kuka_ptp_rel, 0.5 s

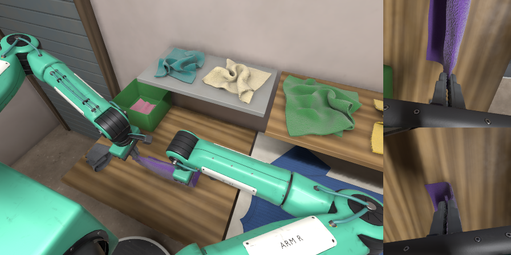R joints 81 51 -94 136 -112 86 -4, 424 -182 174, 18 0 -98, -98 0 -18, 4. L joints 96 24 -108 127 75 -76 16, 419 40 172, 17 -1 -99, -99 0 -17, 4. Torso joints 691. Base. Camera 119 -328 808, 60 27 -75, 41 -91 -1

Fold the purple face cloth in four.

R: PTP_REL {A1 -6.96, A2 0.15, A3 -4.13, A4 4.38, A5 -2.86, A6 -0.84, A7 4.95}
R: GRIP(0.8)
L: PTP_REL {A1 -6.87, A2 -2.00, A3 -2.75, A4 3.72, A5 -1.90, A6 1.08, A7 6.06}
L: GRIP(0.0)
